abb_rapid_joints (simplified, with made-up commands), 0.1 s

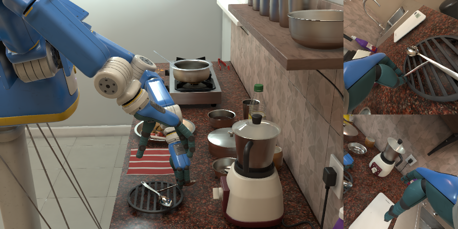R joints 10 142 -46 128 -30 6 155, 401 -464 288, 0 0 -100, 100 0 0, 96, tips 15 -12 123, 21 106 124, 4 106 125. L joints 59 10 -79 77 53 -43 7, 465 -206 36, 4 1 -100, -26 97 0, 0, tips 16 -42 124, 17 -50 124, 6 -44 68. Torso joints 688. Base. Camera 347 -1350 736, 8 93 -37, 100 -9 -3
T_ROB_R: MoveAbsJ [9.5,142.2,-46.2,127.8,-30.0,6.0,155.4], v10, fine, tool0;
T_ROB_R: g_MoveTo 96.0;
T_ROB_R: Set_thumb [15.0,-12.0,123.1];
T_ROB_R: Set_index [21.2,105.6,124.3];
T_ROB_R: Set_middle [4.0,106.3,125.3];
T_ROB_L: MoveAbsJ [59.3,9.7,-79.0,76.8,53.3,-42.5,7.1], v10, fine, tool0;
T_ROB_L: g_MoveTo 0.0;
T_ROB_L: Set_thumb [15.6,-42.0,123.5];
T_ROB_L: Set_index [17.0,-49.7,124.4];
T_ROB_L: Set_middle [6.3,-43.7,68.4];
Set_torso [687.6];
Set_base [0.0,0.0,0.0];

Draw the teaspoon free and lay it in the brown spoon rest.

T_ROB_L: MoveAbsJ [60.0,10.0,-78.6,74.4,55.9,-41.4,3.8], v150, fine, tool0;
T_ROB_L: g_MoveTo 0.5;
T_ROB_L: Set_thumb [15.6,-43.9,123.5];
T_ROB_L: Set_index [17.0,-47.8,124.4];
T_ROB_L: Set_middle [6.3,-43.6,68.2];
